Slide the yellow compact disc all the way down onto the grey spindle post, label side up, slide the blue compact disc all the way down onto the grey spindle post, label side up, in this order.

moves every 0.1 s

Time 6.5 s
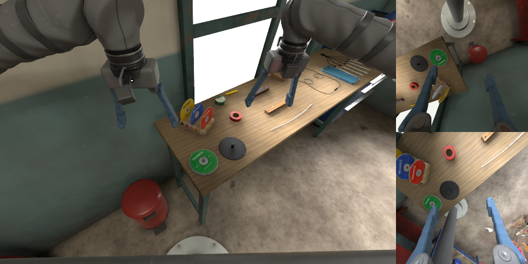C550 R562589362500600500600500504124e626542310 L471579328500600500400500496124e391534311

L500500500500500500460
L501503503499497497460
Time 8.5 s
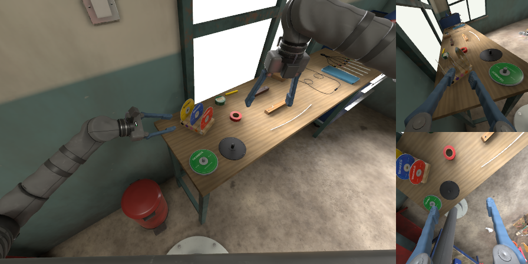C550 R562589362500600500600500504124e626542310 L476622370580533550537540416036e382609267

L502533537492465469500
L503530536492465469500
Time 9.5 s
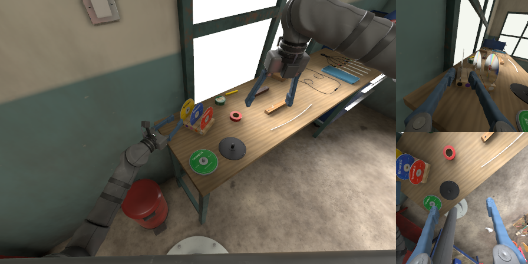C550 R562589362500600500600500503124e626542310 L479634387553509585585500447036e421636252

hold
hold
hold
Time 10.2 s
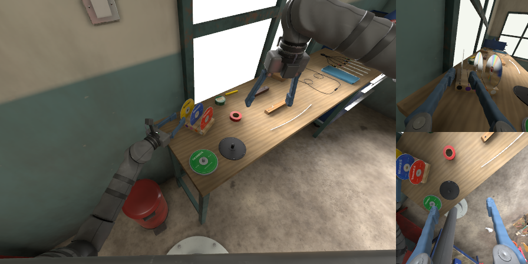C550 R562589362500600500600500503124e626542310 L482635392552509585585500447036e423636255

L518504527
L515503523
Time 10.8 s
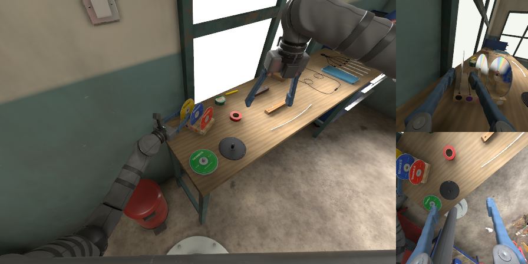C550 R562589362500600500600500504124e626542310 L487636399552509585585500447036e427635264

hold
hold
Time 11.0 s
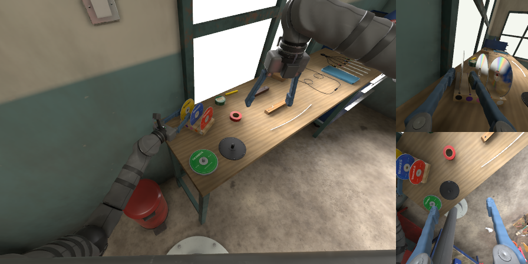C550 R562589362500600500600500504124e626542310 L486636399552509585585500447036e427635264

hold
hold
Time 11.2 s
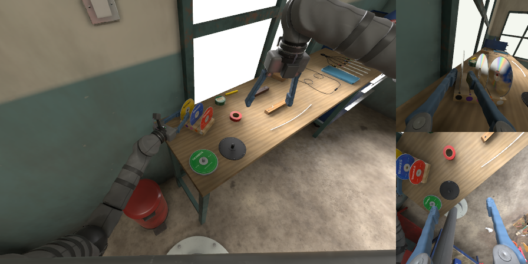C550 R562589362500600500600500504124e626542310 L486636399552509585585500447025e427635264

hold
hold
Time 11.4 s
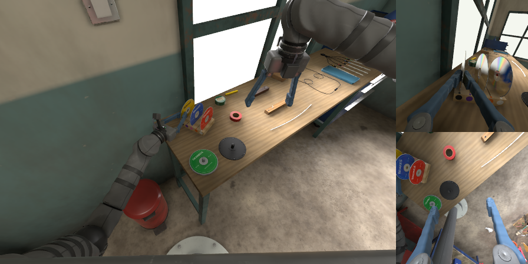C550 R562589362500600500600500503124e626542310 L486636399553509585585500447000e427635264

hold
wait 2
L499491497
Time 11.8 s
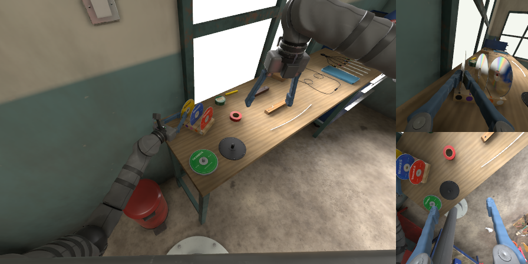C550 R562589362500600500600500503124e626542310 L486636399553509585585500447000e427635264

L497481494
L493472489498500499500
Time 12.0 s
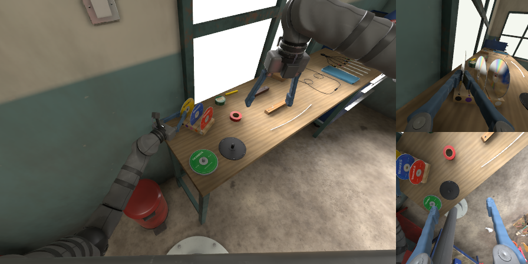C550 R562589362500600500600500503124e626542310 L486633398553509585585500447000e428635263

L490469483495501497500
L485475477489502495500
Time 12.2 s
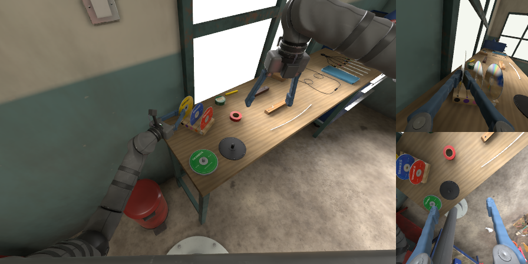C550 R562589362500600500600500503124e626542310 L484628395553510584585497447000e429636262

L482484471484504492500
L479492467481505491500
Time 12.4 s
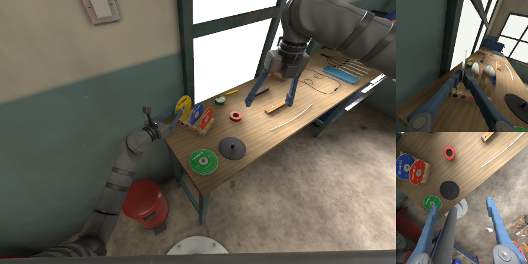C550 R562589362500600500600500503124e626542310 L482625391555515582583489446000e428636259

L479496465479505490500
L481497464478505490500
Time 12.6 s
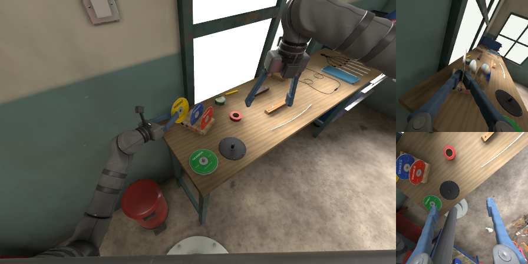C550 R562589362500600500600500503124e626542310 L479625386557520579582481446000e424636257

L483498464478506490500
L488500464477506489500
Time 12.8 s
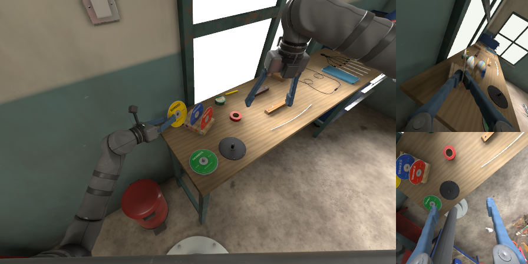C550 R562589362500600500600500503124e626542310 L476624379562527574578467447000e419635255

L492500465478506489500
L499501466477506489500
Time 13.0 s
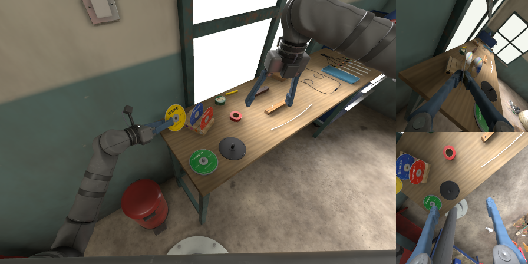C550 R562589362500600500600500504124e626542310 L475624374566531569574456449000e415634253

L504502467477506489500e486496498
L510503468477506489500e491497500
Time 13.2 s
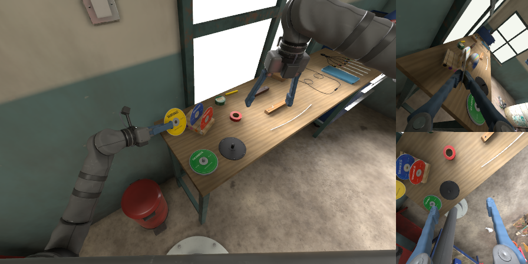C550 R562589362500600500600500503124e626542310 L475625369570535563570446453000e413633253

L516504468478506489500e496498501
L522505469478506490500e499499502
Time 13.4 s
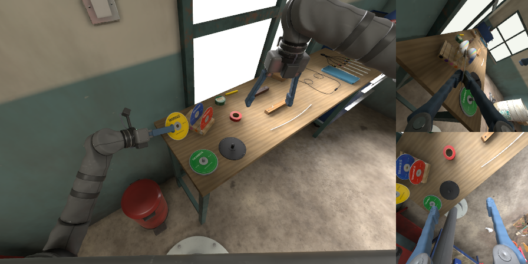C550 R562589362500600500600500503124e626542310 L477625365573537558566438457000e412633252

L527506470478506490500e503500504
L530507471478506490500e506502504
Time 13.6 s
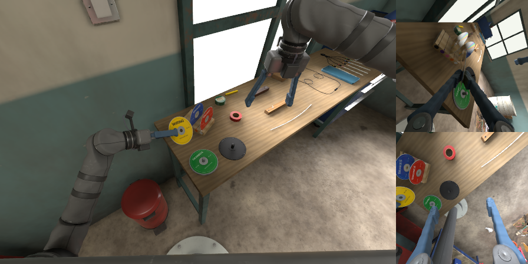C550 R562589362500600500600500503124e626542310 L482626359577540549560428464000e412633253

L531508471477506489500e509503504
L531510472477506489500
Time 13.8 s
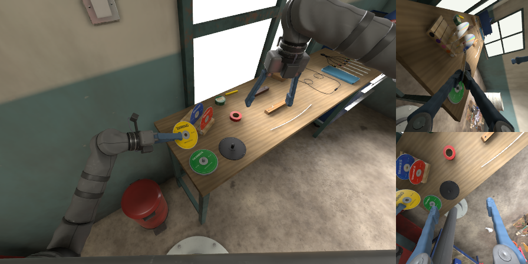C550 R562589362500600500600500503124e626542310 L487628355581541542554421472000e413634253

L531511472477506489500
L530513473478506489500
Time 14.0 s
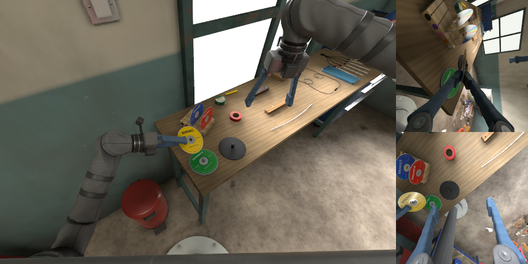C550 R562589362500600500600500503124e626542310 L492629351585540534548414481000e415634253

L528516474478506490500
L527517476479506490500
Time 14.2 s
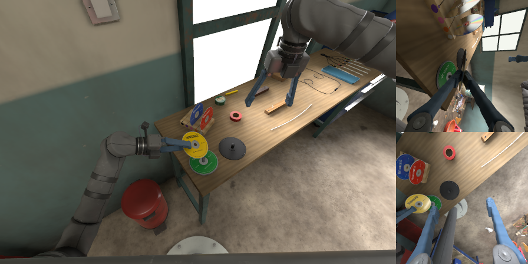C550 R562589362500600500600500504124e626542310 L497632346588539527542410490000e417635253

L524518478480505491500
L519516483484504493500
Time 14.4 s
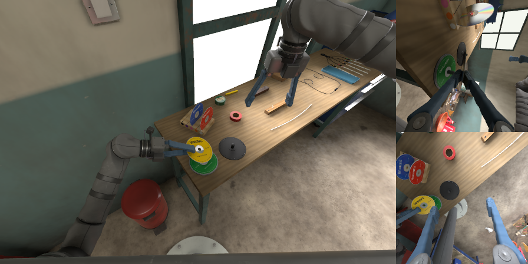C550 R562589362500600500600500504124e626542310 L500635343591536520538407498000e419635253

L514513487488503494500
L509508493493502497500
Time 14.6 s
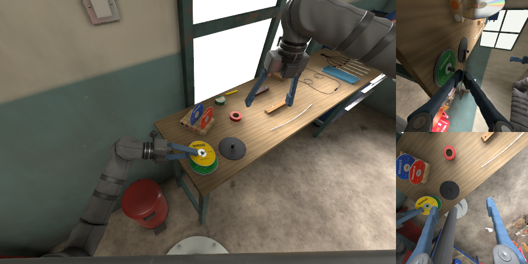C550 R562589362500600500600500504124e626542310 L503637341592535517534406504000e421636253

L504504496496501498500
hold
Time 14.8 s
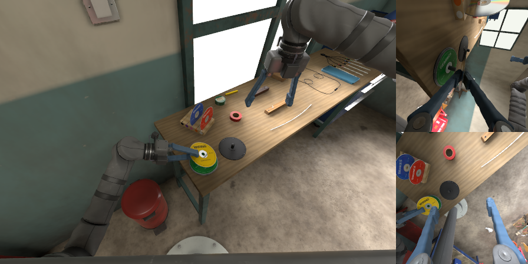C550 R562589362500600500600500504124e626542310 L503637341593534516534406505000e421636253

hold
L500500500
hold
L500501500
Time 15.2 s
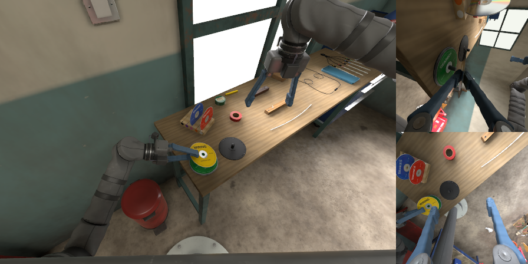C550 R562589362500600500600500503124e626542310 L503637341593534515533406506000e421636253

L501505498
L502510495e505503492
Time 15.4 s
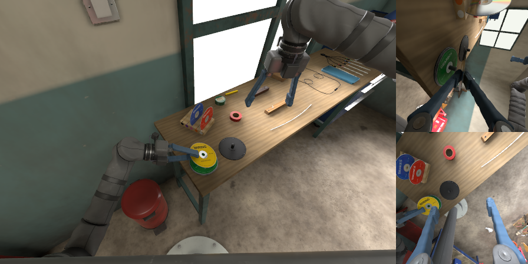C550 R562589362500600500600500503124e626542310 L503638340593534515533406506000e421636252

L502513495
L502513496
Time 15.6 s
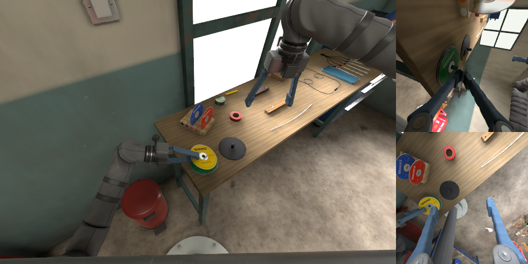C550 R562589362500600500600500503124e626542310 L504640340593534515533406506000e422637251

L501512498
L500512499
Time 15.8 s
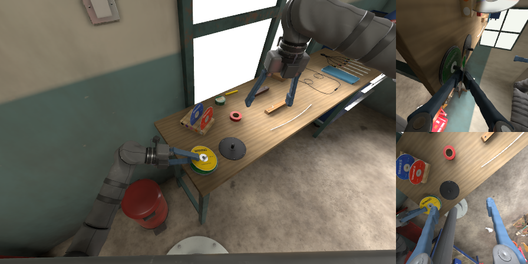C550 R562589362500600500600500503124e626542310 L504642339593534515533406506000e423637250

L499513500
L499513500500500500510
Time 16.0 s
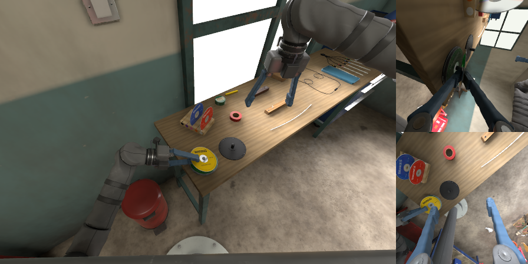C550 R562589362500600500600500503124e626542310 L504644339593534515533406506000e423637250

L499510500
hold
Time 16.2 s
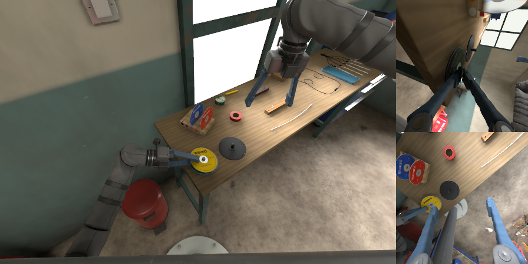C550 R562589362500600500600500503124e626542310 L504646339593534515533406506013e423637249

L500503500500500501506
L500501500
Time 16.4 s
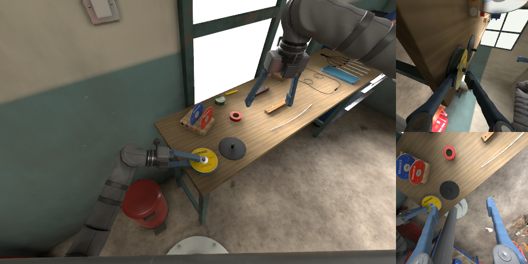C550 R562589362500600500600500503124e626542310 L504646339593534515533406505015e423637249

hold
hold
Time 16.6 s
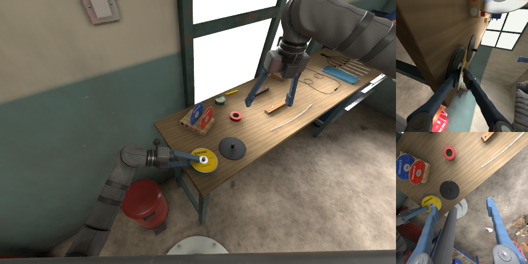C550 R562589362500600500600500503124e626542310 L504646339593534515534406506007e423637249

hold
hold
hold
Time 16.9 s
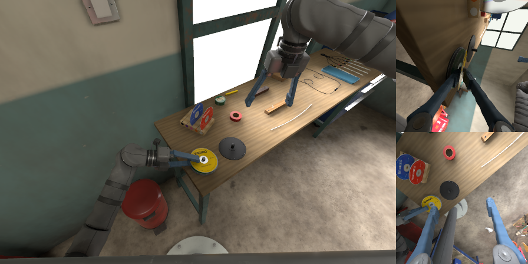C550 R562589362500600500600500503124e626542310 L504646339593534515534406506007e423637249

L491500499
L481500497
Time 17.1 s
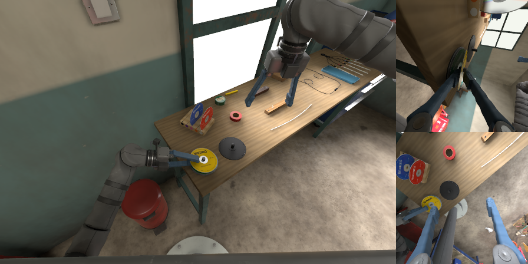C550 R562589362500600500600500503124e626542310 L503646339593535515534406505007e423637249

L469499496
L465498496502499500500e480496489
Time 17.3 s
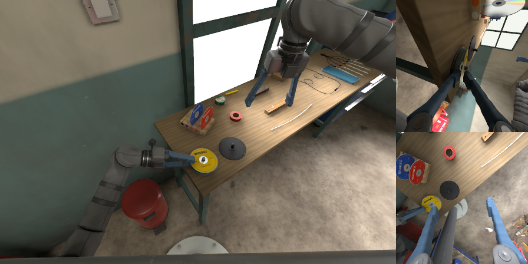C550 R562589362500600500600500504124e626542310 L499646338593535515534406506007e420636248

L471493499507498503500e484496489
L480488504512497505500e490498490
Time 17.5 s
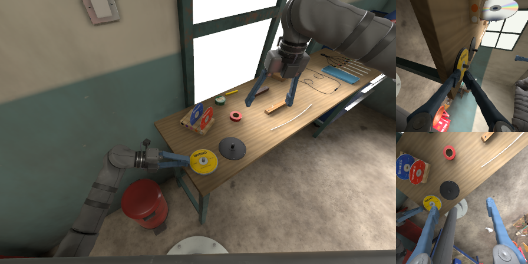C550 R562589362500600500600500504124e626542310 L493645338592535518535407503007e417636246

L490484509517496508500e495499493
L495483514520495510529e499500494
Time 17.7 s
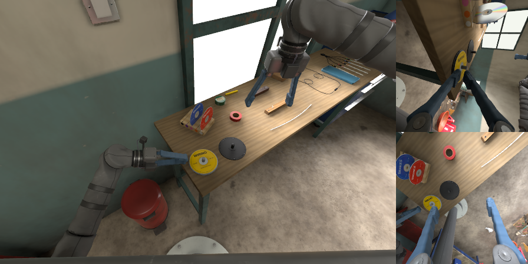C550 R562589362500600500600500504124e626542310 L491643339590537522538408497007e416635245

L498484516522495511500
L498486519523495511500
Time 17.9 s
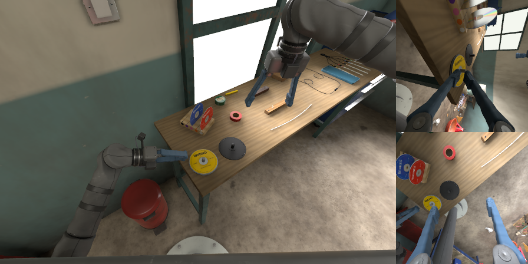C550 R562589362500600500600500503124e626542310 L491640342587540530546412485018e416635244

L498488521523495511500
L498490523523494510500
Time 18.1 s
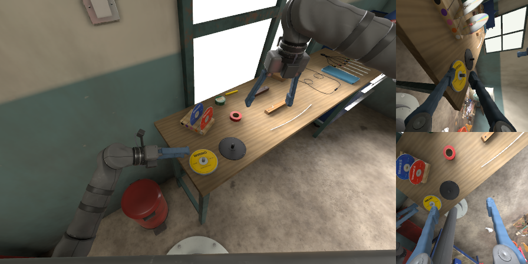C550 R562589362500600500600500503124e626542310 L491638345583541537551418476036e416636244

L498491525523494510500
L498493526524494511500
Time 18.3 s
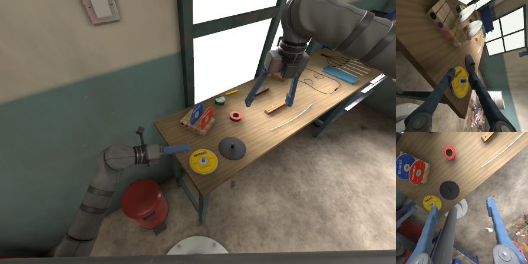C550 R562589362500600500600500503124e626542310 L490637349580540545557424468036e417636243

L498495527524494511500
L498496527523494511500e515505496
